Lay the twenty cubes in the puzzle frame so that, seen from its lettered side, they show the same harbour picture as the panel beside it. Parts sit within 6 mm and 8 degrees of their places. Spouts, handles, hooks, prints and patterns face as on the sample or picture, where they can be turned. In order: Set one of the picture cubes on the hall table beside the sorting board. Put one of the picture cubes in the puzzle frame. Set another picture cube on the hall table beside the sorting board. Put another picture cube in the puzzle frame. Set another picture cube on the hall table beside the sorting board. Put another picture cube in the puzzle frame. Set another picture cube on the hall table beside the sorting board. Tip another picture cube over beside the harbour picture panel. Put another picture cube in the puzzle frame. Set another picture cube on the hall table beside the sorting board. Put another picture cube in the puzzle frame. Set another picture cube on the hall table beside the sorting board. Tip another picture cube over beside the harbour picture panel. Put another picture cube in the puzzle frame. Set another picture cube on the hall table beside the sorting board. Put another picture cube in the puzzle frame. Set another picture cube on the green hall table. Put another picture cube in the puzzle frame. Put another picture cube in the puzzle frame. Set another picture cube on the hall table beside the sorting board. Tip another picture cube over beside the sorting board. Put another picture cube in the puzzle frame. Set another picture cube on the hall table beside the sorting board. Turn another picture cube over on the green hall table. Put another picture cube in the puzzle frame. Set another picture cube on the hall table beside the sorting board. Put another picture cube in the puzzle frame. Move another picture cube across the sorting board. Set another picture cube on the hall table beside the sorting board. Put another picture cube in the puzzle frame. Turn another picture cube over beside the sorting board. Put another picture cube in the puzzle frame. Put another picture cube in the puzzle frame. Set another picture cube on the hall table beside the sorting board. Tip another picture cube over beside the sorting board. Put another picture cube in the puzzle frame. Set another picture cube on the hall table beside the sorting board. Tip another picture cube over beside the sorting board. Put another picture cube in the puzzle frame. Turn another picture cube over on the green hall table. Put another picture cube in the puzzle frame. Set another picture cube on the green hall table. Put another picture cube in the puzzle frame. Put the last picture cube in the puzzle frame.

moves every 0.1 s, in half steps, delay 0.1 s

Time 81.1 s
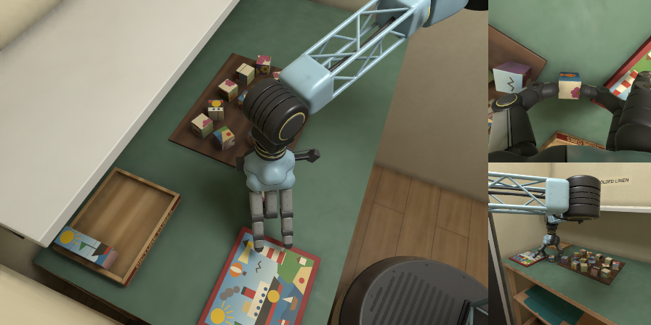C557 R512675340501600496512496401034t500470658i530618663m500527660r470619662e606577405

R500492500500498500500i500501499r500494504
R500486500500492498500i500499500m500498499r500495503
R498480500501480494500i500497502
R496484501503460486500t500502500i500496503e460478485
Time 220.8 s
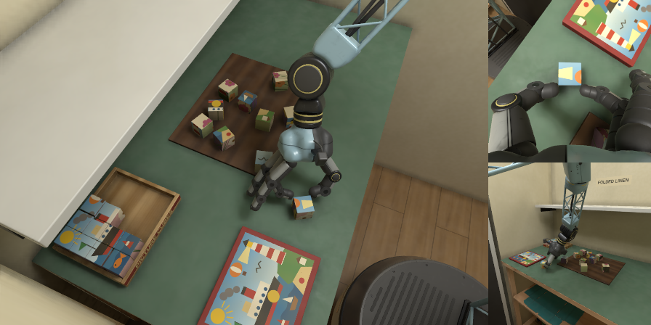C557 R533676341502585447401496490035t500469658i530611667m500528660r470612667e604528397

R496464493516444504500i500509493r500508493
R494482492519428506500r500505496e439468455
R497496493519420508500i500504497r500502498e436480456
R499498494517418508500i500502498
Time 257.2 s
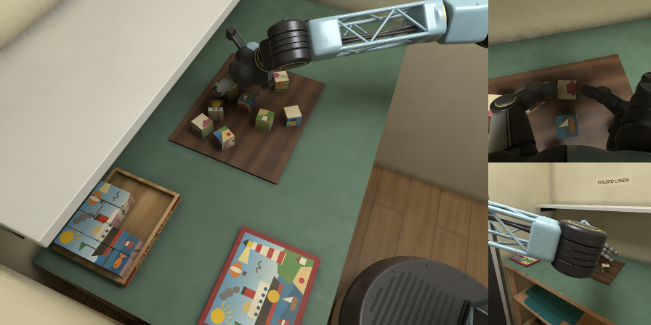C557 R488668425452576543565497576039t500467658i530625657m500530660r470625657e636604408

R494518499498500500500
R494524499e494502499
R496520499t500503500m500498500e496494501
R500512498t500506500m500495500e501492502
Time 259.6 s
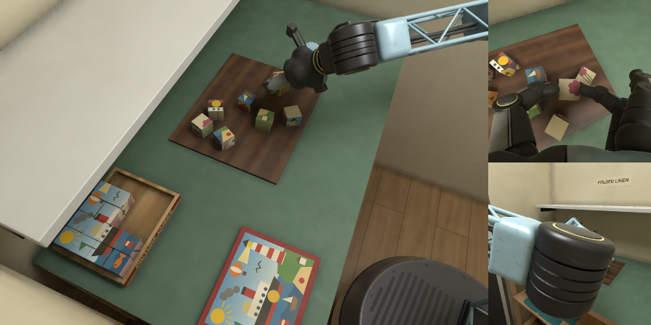C557 R526662420461576551578498562032t500471658i530611668m500526660r470611667e664601409

R530558497e523556479
R502544499e503536488
R498524500e497512497
R500506500
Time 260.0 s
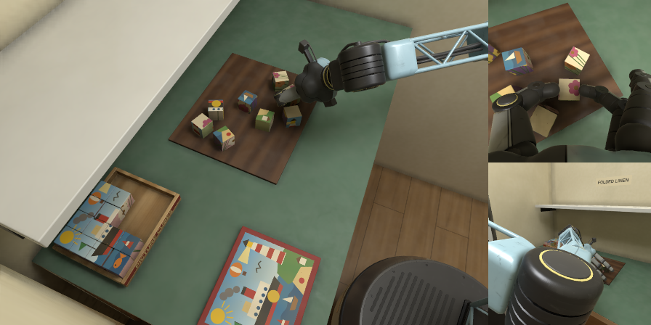C557 R532671419463577552580498560032t500471658i530611668m500526660r470611667e671610405

R502502500500502500500
hold
hold
R500500500
Rt500501500m500498500
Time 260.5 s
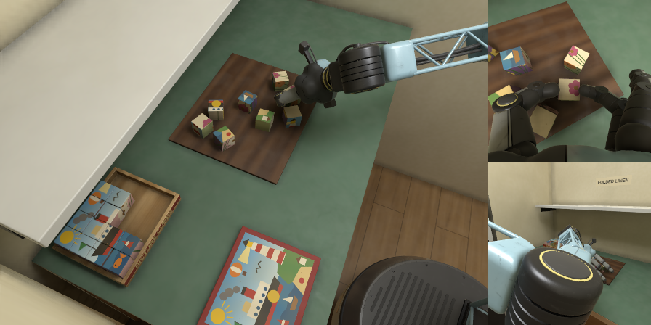C557 R532672419463577553581498559032t500471658i530611668m500526660r470611667e671610405

Rt500500501m500499500
Rt500499500m500501500
hold
R500492500t500498500m500502500
R500478500t500498500m500502500
R492458498500496500500t500495500i500505496m500506500r500505497
R481438494500488500500t500495500i500509493m500506500r500509494
R454442487500474500500t500500499i500511492m500501500r500510492
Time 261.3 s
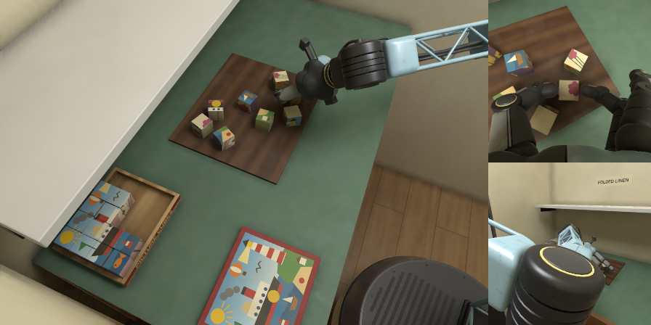C557 R532668419463577552580498560036t500469658i530611667m500529660r470612667e671608406

R418466481500456500500t500502500i500509493m500498500r500508494
R390494477500442500500i500506495r500504496e458468515
R383506475500434500500e447464514
R383508473500432500500r500505496e439458515
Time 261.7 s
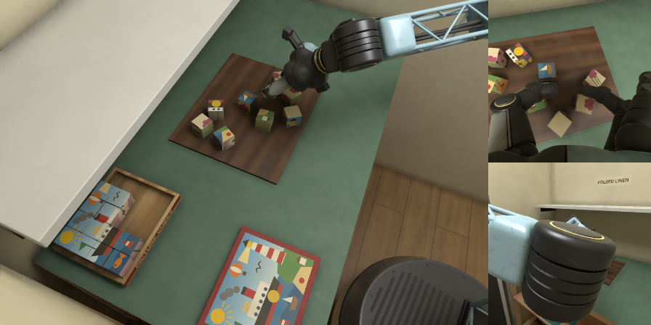C557 R517661415451577541562497579038t500468658i530623659m500530660r470620661e665599409

R383508473500432502500r500503497e425452513
R387510476500438502500r500505496e418458510
R398510478500444502500e417464505
R416514482500454502500e428482500
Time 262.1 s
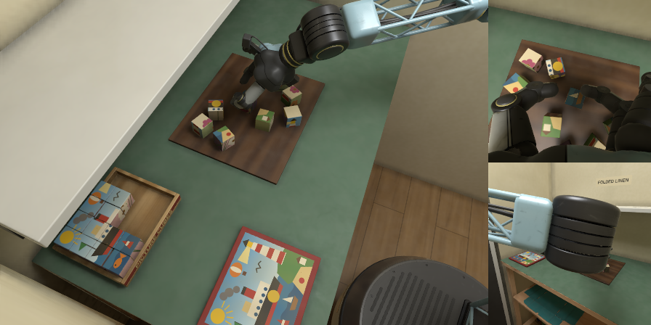C557 R494663410438577516521497598037t500469658i530624657m500529660r470623659e650590412

R443524489500468502500e449502496
R468528495500482502500e472516496
R488520497e488514497
R496508499e496504499
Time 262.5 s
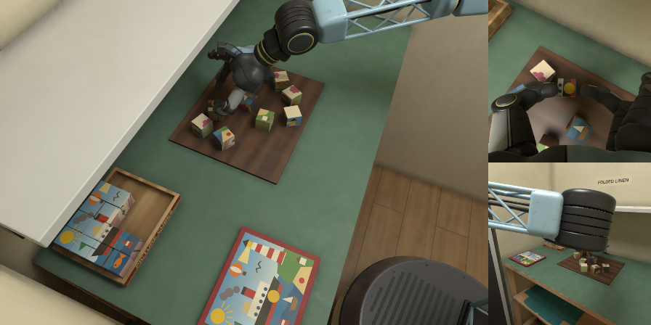C557 R481667407436577500497497600037t500469658i530624657m500529660r470625657e639588411

hold
hold
hold
hold
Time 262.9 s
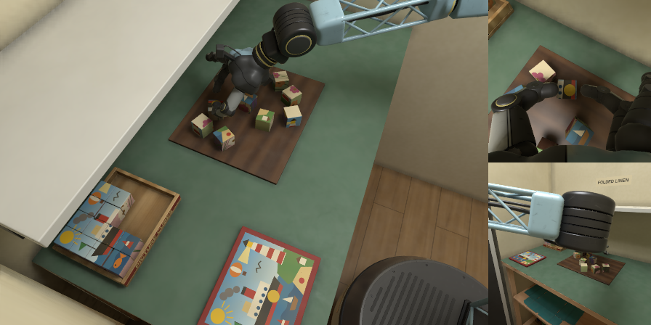C557 R480668406436576500496497600037t500469658i530624657m500529660r470625657e638589411

hold
R499510498
R497520497498498500500
R497526497
R500522500t500502500m500498500
R500514498t500505500m500495500
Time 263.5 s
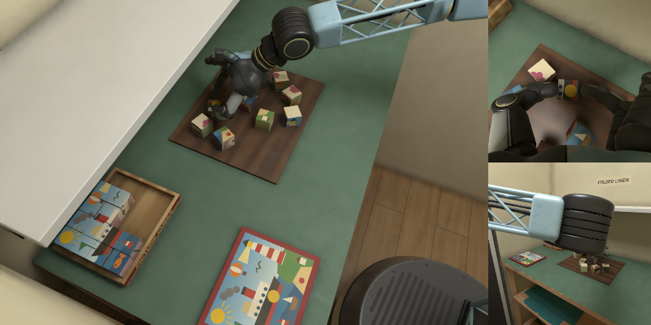C557 R480671406436577498496498600037t500469658i530624657m500529660r470625657e637590411

R502512500t500501500i500498502m500497499r500498502
R501512502t500501500i500494505m500497499r500495504
Ri500493506r500494505
Rt500500501i500492506r500495504
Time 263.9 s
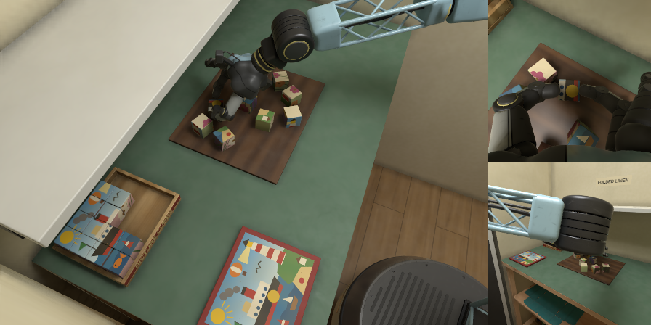C557 R480671406436576498496499600031t500472656i530623659m500526660r470623658e637591411

Ri500493506r500493505
R500506500t500500502i500493505m500498499r500493505
R500504502r500493505
R500502502i500499501
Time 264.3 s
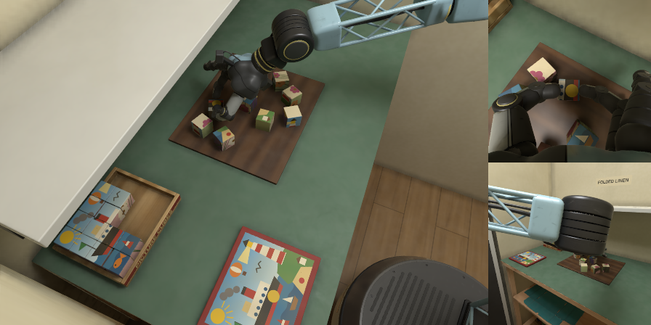C557 R480672406436577498496499600029t500473655i530614666m500526660r470615665e637591411

R500498500i500499500r500497502
R500486500t500501501m500498500
R500468498502500500500i500499500e503486503
R502436492502502500500i500499500m500498500e511472505
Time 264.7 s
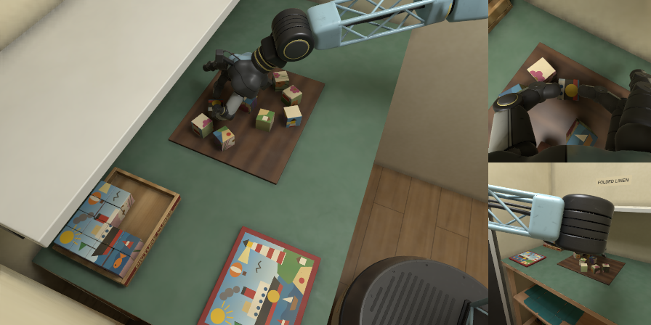C557 R480671406436577498496499600028t500473657i530611668m500524659r470611667e637590411

R505432487t500500501i500507495m500501501r500507495
R504454491500502500500t500500501i500512491m500501501r500513490
R501490496i500511492
Ri500508494r500509493
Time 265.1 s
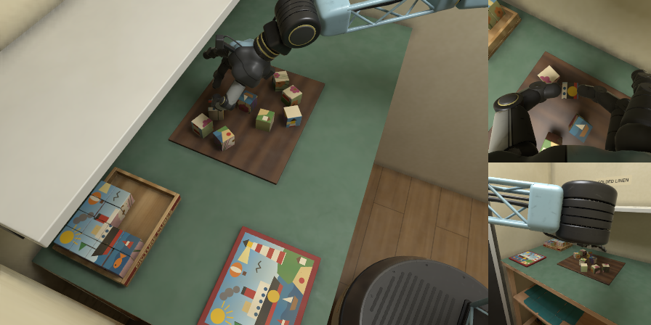C557 R481660404436577500497498600027t500473658i530616664m500524660r470616664e639584412

Ri500505496
hold
Rt500498500m500503500
Rt500495500m500506500
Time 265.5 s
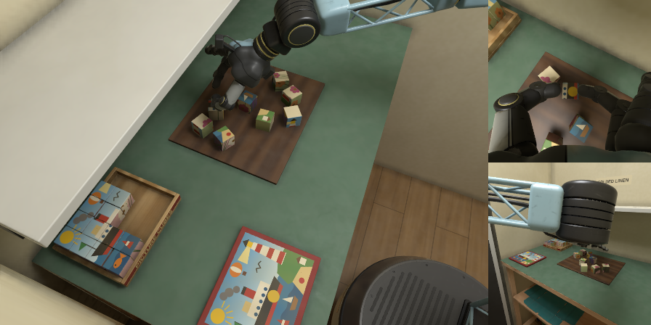C557 R480660404436577500497498600027t500473658i530624657m500524660r470625657e639584412

Rt500494500m500506500
hold
hold
Rt500499500
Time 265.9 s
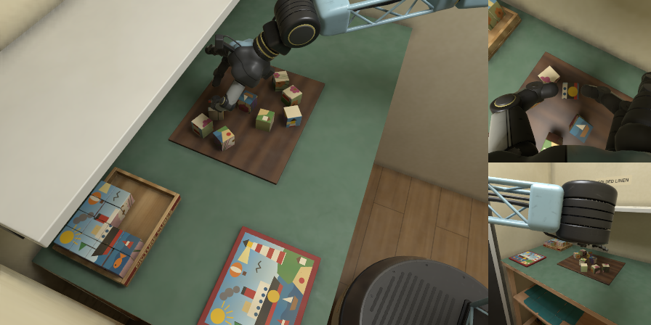C557 R480660404436577500497498600039t500468658i530625657m500530660r470625657e639584412

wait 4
R499512504
R498526508500498500500
R498538510
R498538508
